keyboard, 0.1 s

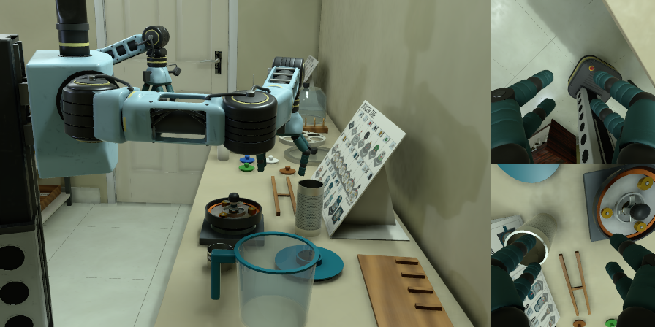R 95 352 1082, -2 100 -1, -98 -1 18, 79, tips 19 -48 131, 19 48 131, -19 48 131, -19 -48 131. L -266 306 1490, 0 100 0, 74 0 -67, 42, tips 18 29 131, 19 -29 131, -19 -29 131, -19 29 131. Base. Camera 521, 1 31 95, 100 -2 0

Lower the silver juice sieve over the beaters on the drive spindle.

R> d13 f1
